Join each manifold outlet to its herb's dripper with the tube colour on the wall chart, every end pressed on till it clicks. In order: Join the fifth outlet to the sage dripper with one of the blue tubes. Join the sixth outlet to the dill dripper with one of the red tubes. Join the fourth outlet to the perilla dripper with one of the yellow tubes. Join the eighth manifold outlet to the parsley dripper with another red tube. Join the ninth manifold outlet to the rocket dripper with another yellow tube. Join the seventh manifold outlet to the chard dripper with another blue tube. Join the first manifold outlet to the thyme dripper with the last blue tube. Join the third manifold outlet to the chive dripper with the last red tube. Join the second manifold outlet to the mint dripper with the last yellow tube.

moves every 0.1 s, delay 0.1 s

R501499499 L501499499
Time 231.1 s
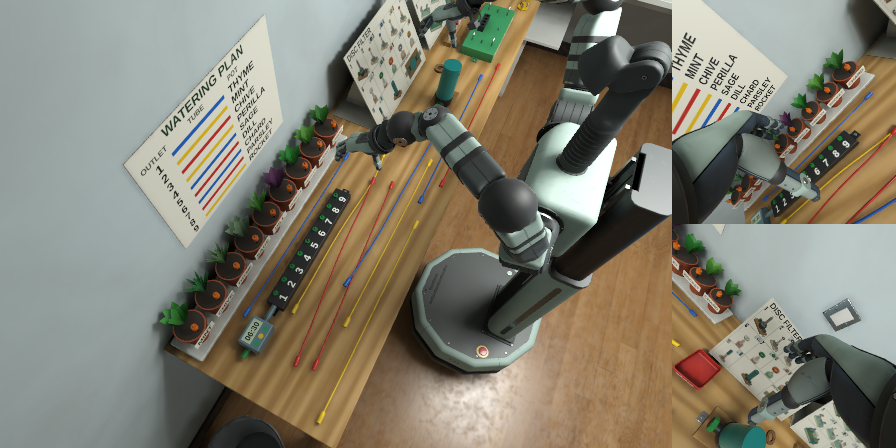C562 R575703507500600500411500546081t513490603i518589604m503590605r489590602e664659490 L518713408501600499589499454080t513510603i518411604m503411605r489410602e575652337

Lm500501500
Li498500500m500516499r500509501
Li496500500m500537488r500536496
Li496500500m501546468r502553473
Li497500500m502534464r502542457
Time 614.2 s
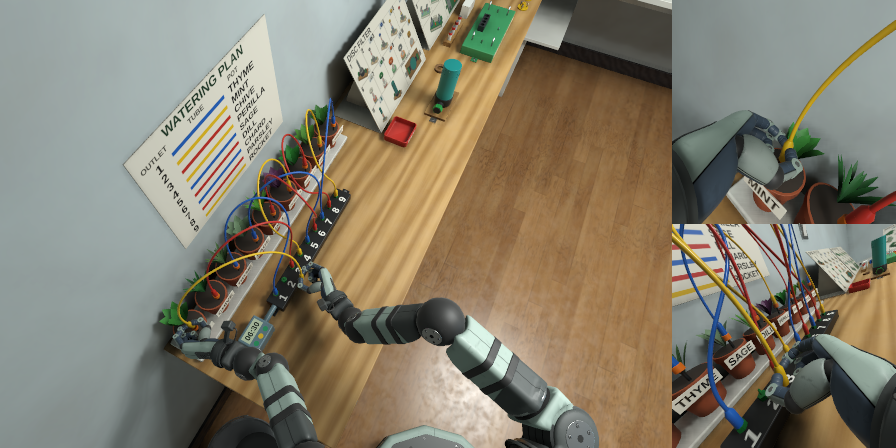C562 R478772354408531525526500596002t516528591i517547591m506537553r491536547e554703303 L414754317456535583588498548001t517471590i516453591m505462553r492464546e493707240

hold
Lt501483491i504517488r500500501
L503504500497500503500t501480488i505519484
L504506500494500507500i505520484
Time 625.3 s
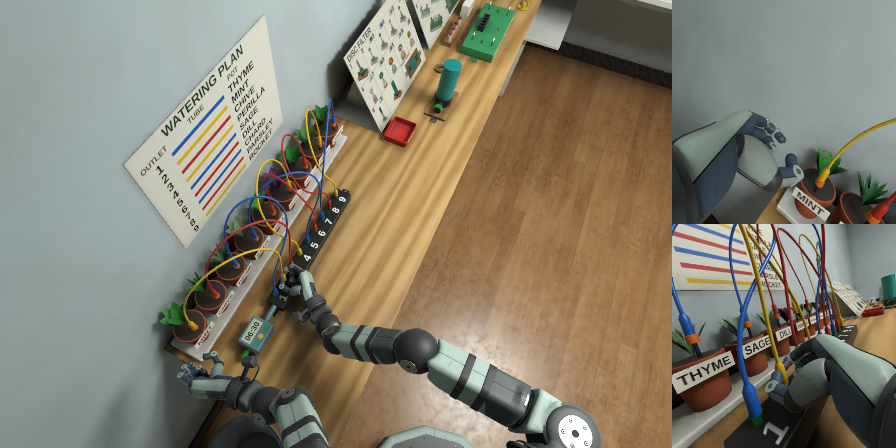C562 R465778357411530535527473592000t519530590i515547591m506537553r491536547e545726295 L428738293452537580587511547011t514477590i514444592m505463562r492466555e500679229

hold
hold
R502509499
R502506499
R501503499
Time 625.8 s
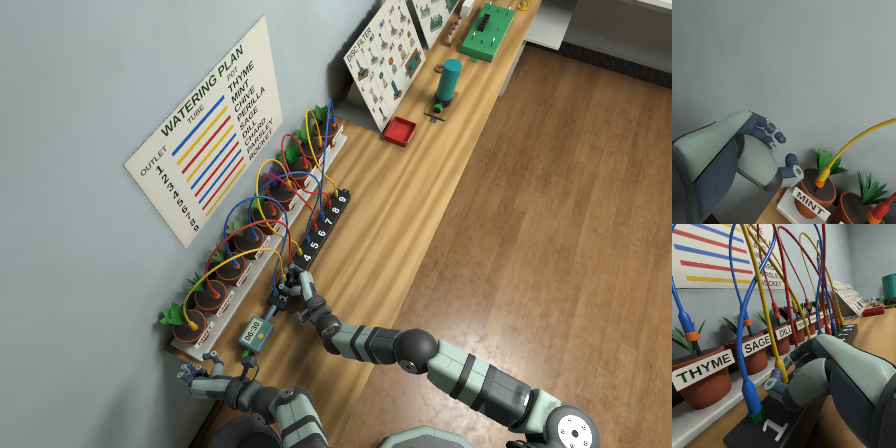C562 R465779357411531535527473593000t521531589i515547591m506537553r491536547e545726295 L427738293452537580587511547011t514477590i514444592m505463562r492466555e500679229

R501500499
R501498500
R501497500
hold
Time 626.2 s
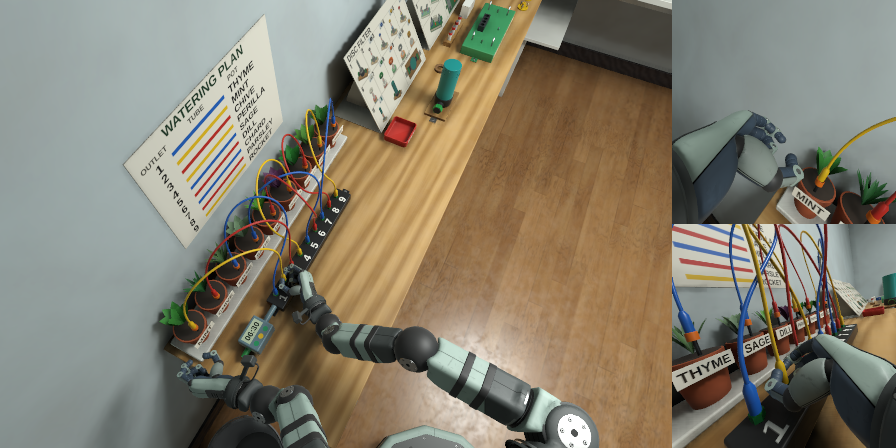C562 R465779357412532534526474593000t520531589i515547591m506537553r491536547e545724295 L427739294452538579587511547011t514477590i514444592m505463562r492466555e500678229

Rt498517489i504482487
Rt499518488
Rt499519487i505481485
Rt499514492i503486491
R501499500t499505498i501495498 L502500498
Rt500499500i500499500 L503501497499500499500
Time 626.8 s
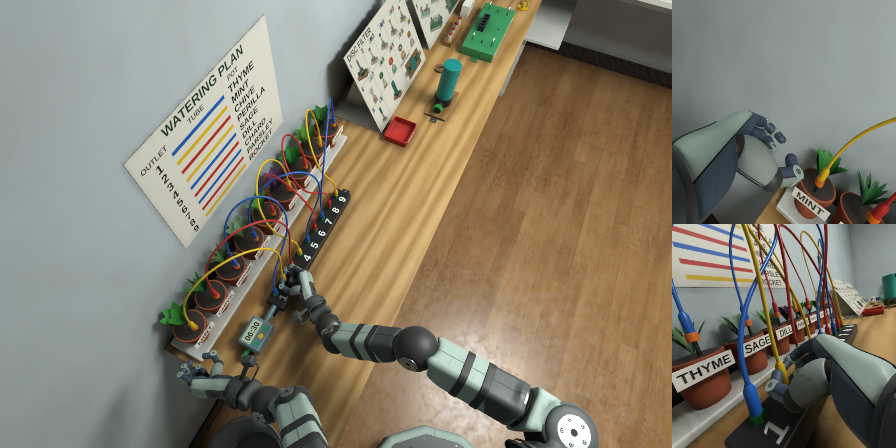C562 R465778357412532534526474593000t519530589i515547591m506537553r491536547e545724295 L427739293452538579587511547011t514477590i514444592m505463562r492466555e501678229

R501500500i500501500 L504502496497500499500
R502500499 L504503494496500498500
R507499498t500500499e499497499 L505504492496499498500
R514497496t500498500i500502500 L506504491495499497500
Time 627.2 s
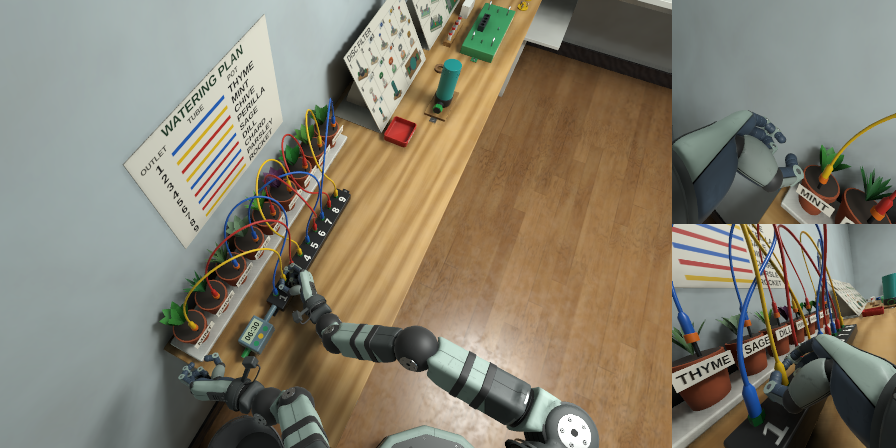C562 R465778357412532534527474593002t520528590i515549592m506537553r491536547e545724295 L428740292453541578588511547011t514477590i514444592m505463562r492466555e501677228

R521495494501499499500t498494500i499507499m500499503r500499502 L508504491494500497500
R527491492501498500500t496495501m500500505r500498505 L508504489493499497500
R530487491500495500500i499504500m500500505r500498506 L508505488493499496500
R532482490500492500500t497500500m500500505r500499505 L508506489493499496500
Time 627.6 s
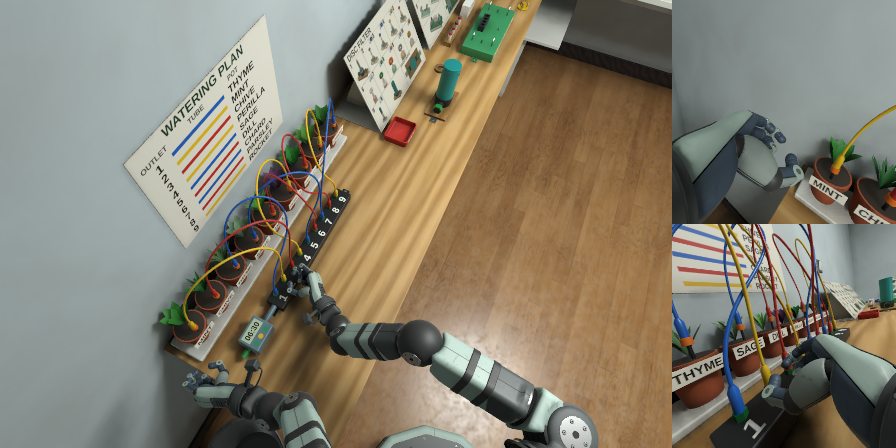C562 R472777354411533533525473593010t518523590i515555591m506537556r491535549e547716297 L431742288454549574588512547011t514477590i514444592m505463562r492466555e502675226

R534477489500488500500t498500500m500500504r500499503 L507506490494499497500
R535475488500486500500m500500503r500500502 L506504491494499497500
R534476490500487500500 L505503492495500497500
R529480491500490500500 L505502493496500498500
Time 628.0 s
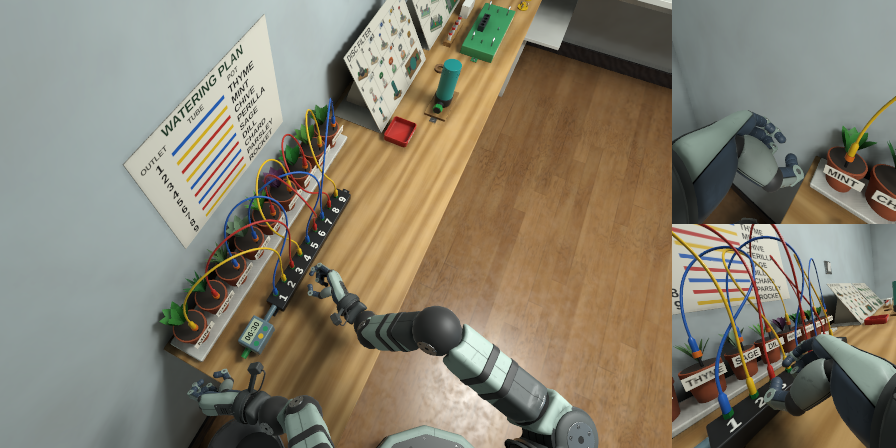C562 R486768350407532519510473596010t515523590i514556592m506537561r491534554e552698297 L433745284456558568587511547011t514477590i514444592m505463562r492466555e503673225

R521485494500492500500e496484482 L503503494497499499500
R513489496500494500500m500500501e496492488 L502502496498499499500
R507494498e498497494 L502501498499500499500
Re499500498
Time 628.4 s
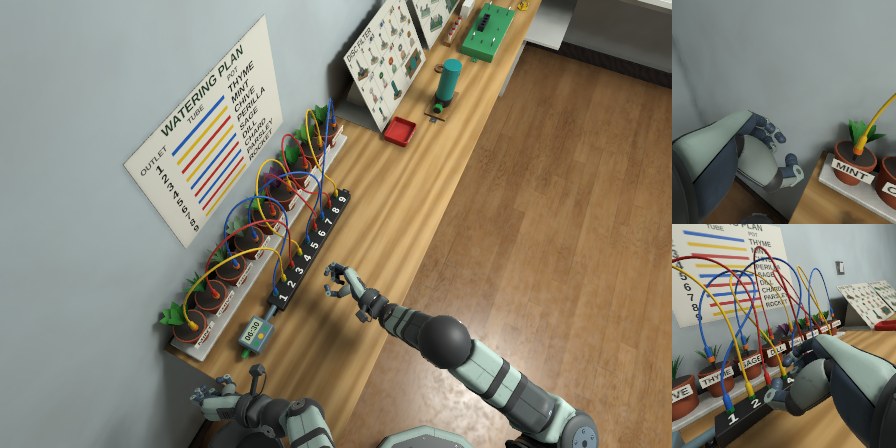C562 R495761347406533508498473596011t515523590i514556592m506537562r491534555e551690290 L435746281457562565587512547011t514477590i514444592m505463562r492466555e504672225

hold
hold
hold
hold
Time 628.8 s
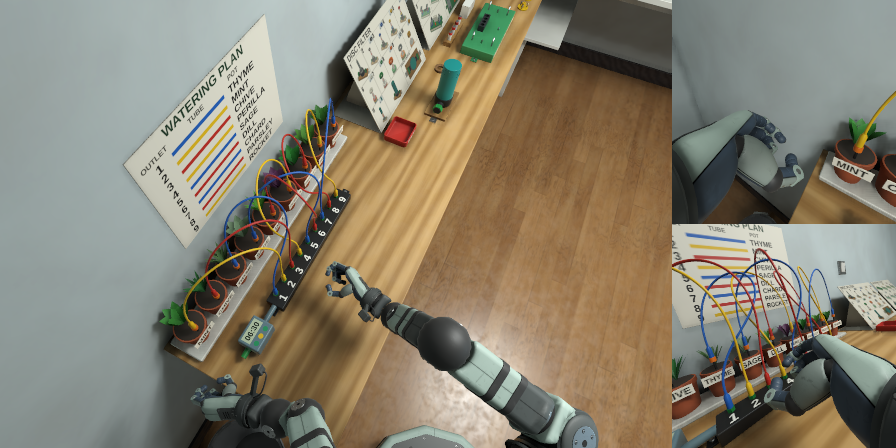C562 R495761347406533507498473596010t515523590i514556592m506537562r491534555e551689289 L435746281457563565588511547011t514477590i514444592m505463562r492466555e504672224

hold
R501499499
hold
hold
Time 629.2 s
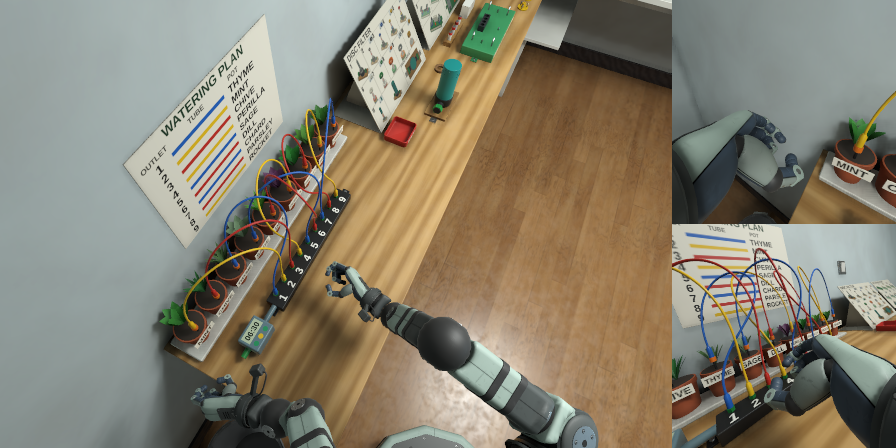C562 R495761347406533507498473596010t515523590i514556592m506537562r491534555e551689289 L435746281457563565588511547011t514477590i514444592m505463562r492466555e504672224

done
